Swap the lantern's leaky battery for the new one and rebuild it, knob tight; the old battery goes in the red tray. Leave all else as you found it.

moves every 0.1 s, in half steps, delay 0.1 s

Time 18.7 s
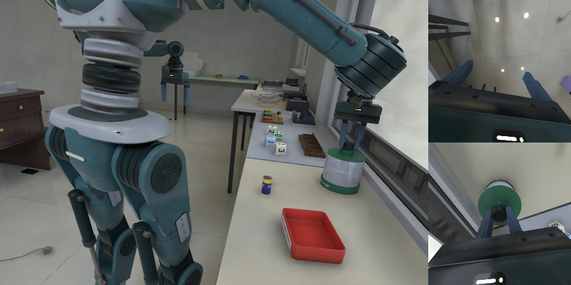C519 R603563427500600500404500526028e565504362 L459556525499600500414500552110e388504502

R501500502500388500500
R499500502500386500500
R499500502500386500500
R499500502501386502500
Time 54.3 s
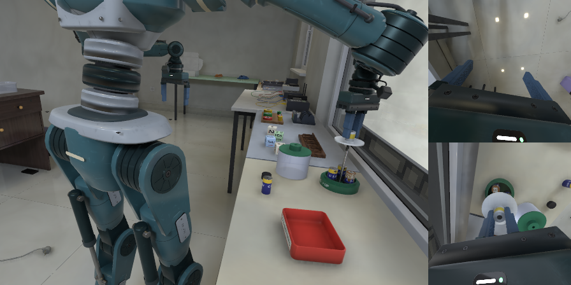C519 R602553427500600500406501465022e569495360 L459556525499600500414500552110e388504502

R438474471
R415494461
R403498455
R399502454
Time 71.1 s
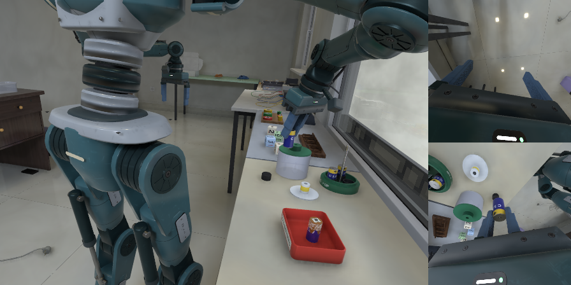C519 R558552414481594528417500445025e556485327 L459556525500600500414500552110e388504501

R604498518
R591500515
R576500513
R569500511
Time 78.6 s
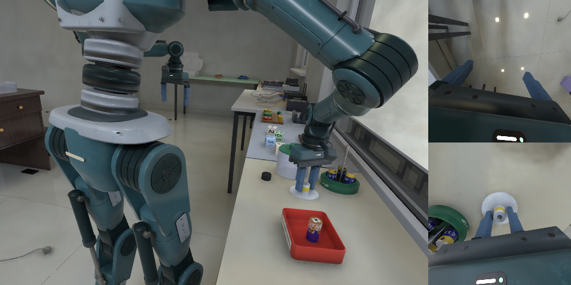C519 R570592412500600501406500465027e557506345 L459556525499600500414500552110e388504501

hold
hold
R500500500500500500495
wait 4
R500478500
R500454500
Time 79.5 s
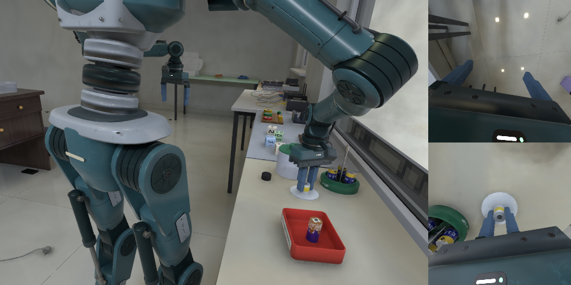C519 R570592412500600501406500465022e557506345 L459556525499600500414500552110e388504501

R500426500
R500408500
R505400503498500501500
R512400507
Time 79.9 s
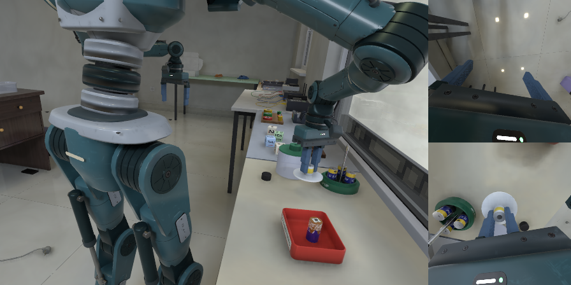C519 R570575412500600501406500465022e561497342 L459556525499600500414500552110e388504501

R533410516
R554426525
R575454534
R587478541
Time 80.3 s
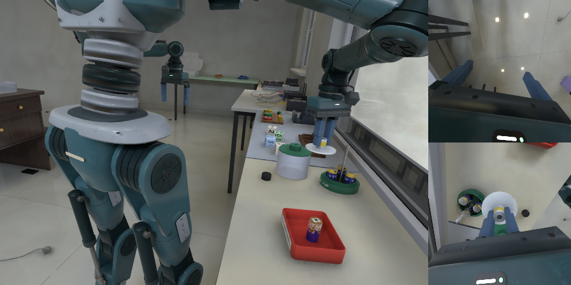C519 R581557418500600500406500465022e567490345 L459556525499600500414500552110e388504501

R592494544
R588500543
R571502533
R549502522
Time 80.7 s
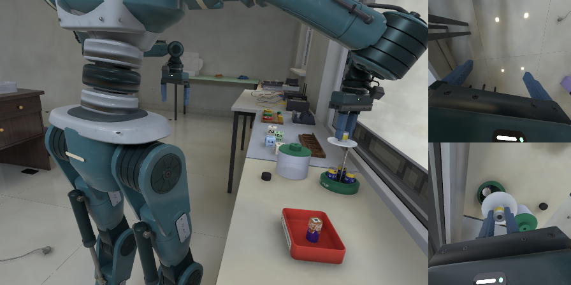C519 R597556426499600500406499465022e568497355 L459556525499600500414499552110e388504501

R526502512
hold
hold
hold
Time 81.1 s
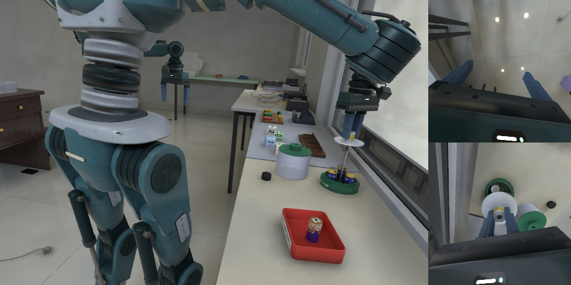C519 R602556428500600500406500465022e568499361 L459556525499600500414500552110e388504501

R502510499
R502520499
R499526498
R499526498
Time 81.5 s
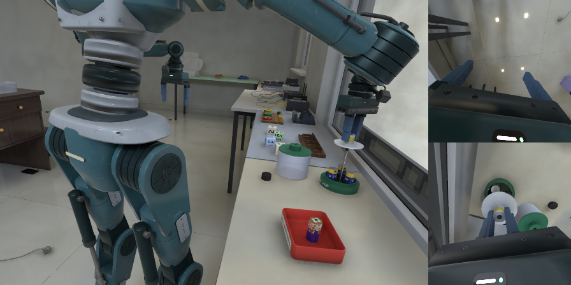C519 R602559428500600500406500465022e568499361 L459556525499600500414500552110e388504501

R500526500
R500528500
R500536500
R500544500
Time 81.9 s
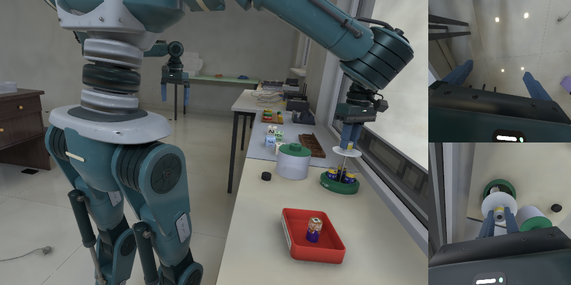C519 R602566428500600500406500465022e567502362 L459556525499600500414500552110e388504501

R500550500
R500550500
R498542501
R499528498
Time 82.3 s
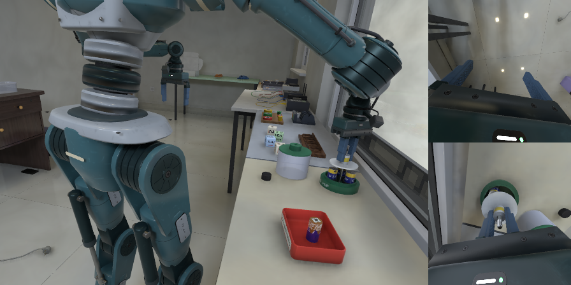C519 R602576428500600500406500465022e565506364 L459556525499600500414500552110e388504501

R500512500
hold
hold
R500504500500502500511
hold
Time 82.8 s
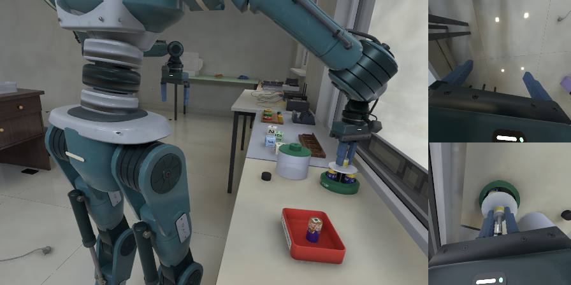C519 R602577428500600500406500465022e564507365 L459556525500600500414500552110e388504501

R500502500500500500500
hold
hold
hold
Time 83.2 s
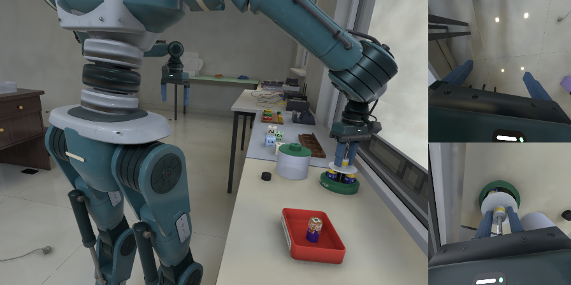C519 R602578428500600500406500465033e564507365 L459556525499600500414500552110e388504501

hold
R500478500
R498450501500500500523
R491426505
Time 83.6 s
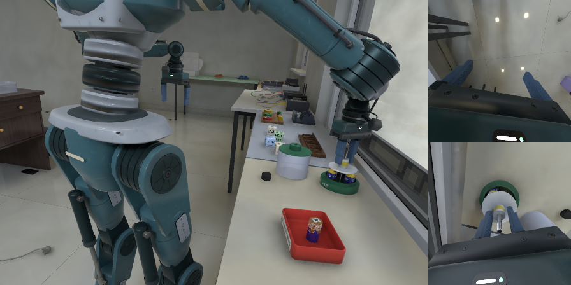C519 R602575428500600500406500465033e564506364 L459556525499600500414500552110e388504501

R477418514
R452434529
R426462542
R412486552
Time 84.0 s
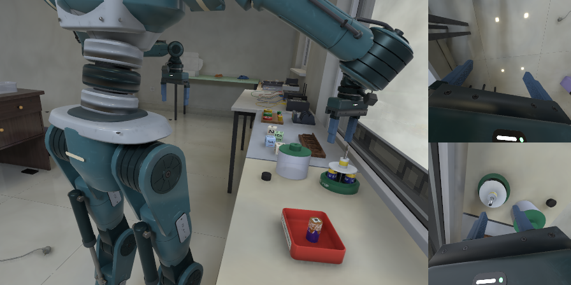C519 R592559433500600500406500465056e566502362 L459556525499600500414499552110e388504501

R409498555
R411512555
R420526548
R446536531
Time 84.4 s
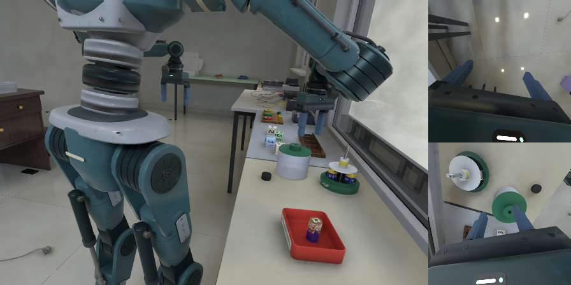C519 R576560443500600500406500465056e564507368 L459556525499600500414499552110e388504501

R473540515
R491528505
hold
hold
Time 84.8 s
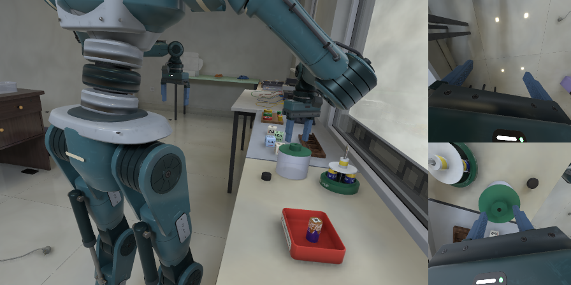C519 R570567446500600500406500465056e561512372 L459556525499600500414500552110e388504501

hold
R502514499
R502528499
R500534500
R500528500
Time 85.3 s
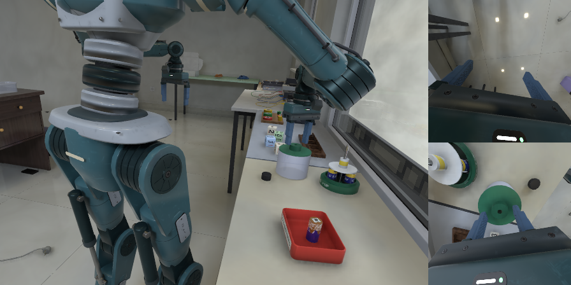C519 R570571446500600500406500465056e560513372 L459556525499600500414500552110e388504501

R500518500
hold
hold
R500500500500500500477
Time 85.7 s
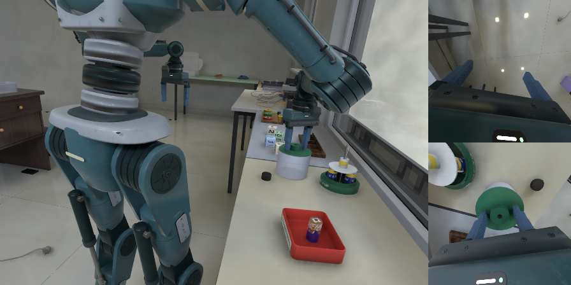C519 R570574446500600500406500465056e560514372 L459556525499600500414500552110e388504501

hold
hold
hold
hold
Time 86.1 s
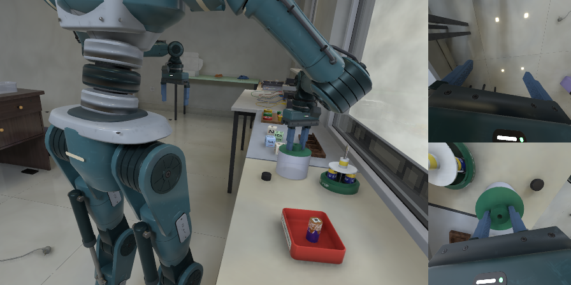C519 R570574446500600500406500465037e560514372 L459556525499600500414500552110e388504501

hold
R500498500500500500494
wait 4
R500478500
R500452500
R501424502
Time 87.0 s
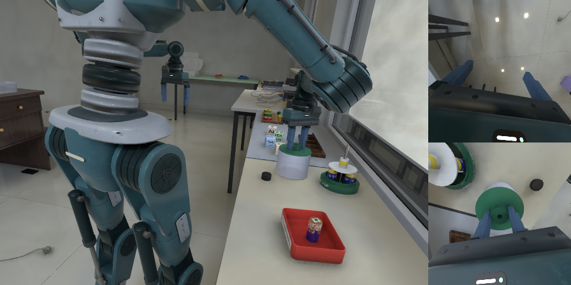C519 R570572446500600500406500465036e560514372 L459556525499600500414500552110e388504501

R502404499
R505394497
R514398492e527458499
R534412481e532446487
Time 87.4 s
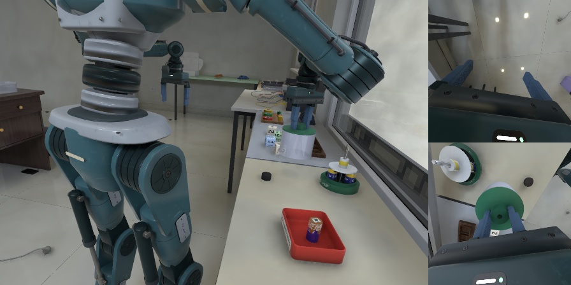C519 R571553446500600500406500465036e564508371 L459556525499600500414500552110e388504501

R555426467
R573454456
R584476449
R589492445
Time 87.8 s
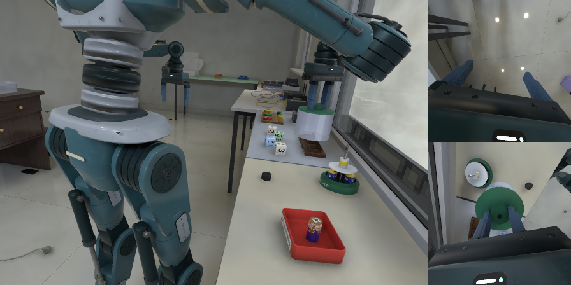C519 R582538440500600500406500465036e570498367 L459557525499600500414500552110e388504501

R588496448
R569498457
R548498471
R525500485
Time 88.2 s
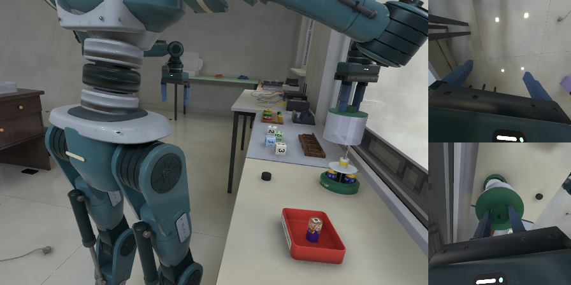C519 R599537429499600500406500465036e571491360 L459556525499600500414500552110e388504501

hold
hold
hold
hold
R500518500
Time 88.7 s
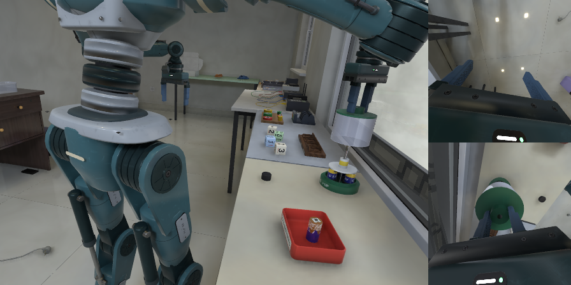C519 R602537427500600500406500465036e571491359 L459556525499600500414500552110e388504501

R500540500
R500568500
R500584500
R500580500
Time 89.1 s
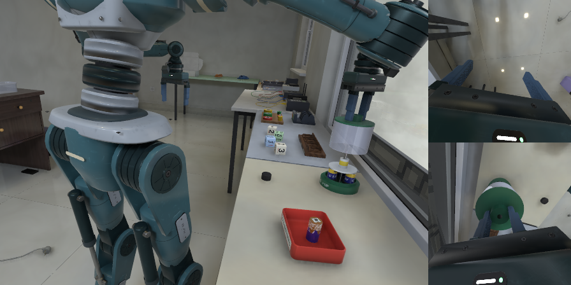C519 R603547427500600500406500465036e570495359 L459556525499600500414500552110e388504501

R500564500
R500542500
R498528501
R500522500
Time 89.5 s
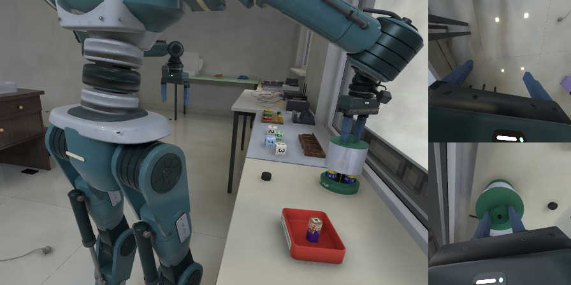C519 R602559427500600500406500465036e568498360 L459556525499600500414500552110e388504501

R500524500
R500526500
R499526498
R500522500
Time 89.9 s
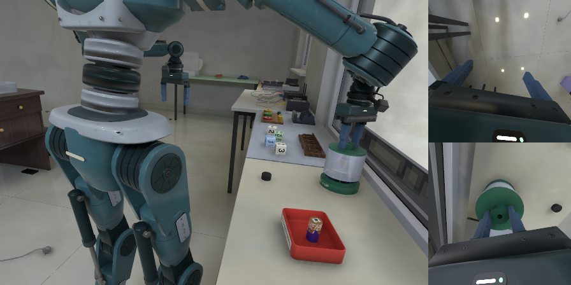C519 R602565427500600500406500465036e567500361 L459556525499600500414500552110e388504501

R500518500
R500510500
hold
hold
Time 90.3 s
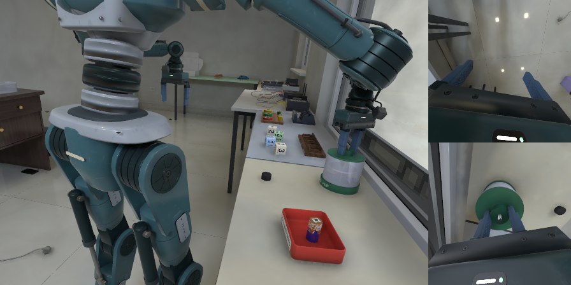C519 R602568427500600500406500465037e567502362 L459556525499600500414500552110e388504501

R500502500500500500511
hold
hold
hold
